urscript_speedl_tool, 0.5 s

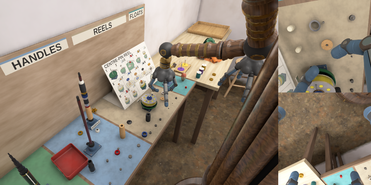R 560 579 761, 0 100 0, -95 0 31, 195, tips 0 -110 179, 109 0 179, 0 109 179, -109 0 179. L 146 693 864, 0 100 -1, 100 0 5, 41, tips 0 30 162, 146 0 158, 0 -31 162, -146 0 158. Base. Camera 764, 0 63 78, 100 0 0

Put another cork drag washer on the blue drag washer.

speedl(in_tool([0.000, 0.000, 0.000, 0.00, 0.00, 0.00]), a=5) # right
rq_move(0) # right
set_thumb([0.000, 0.000, 0.000]) # right
set_index([0.000, 0.000, 0.000]) # right
set_middle([0.000, 0.000, 0.000]) # right
set_ring([0.000, 0.000, 0.000]) # right
speedl(in_tool([0.003, 0.006, 0.045, 0.00, 0.00, 0.00]), a=5) # left
rq_move(201) # left
set_thumb([0.000, 0.000, 0.000]) # left
set_index([0.000, 0.000, 0.000]) # left
set_middle([0.000, 0.000, 0.000]) # left
set_ring([0.000, 0.000, 0.000]) # left
set_base([0.000, 0.000, 0.000])
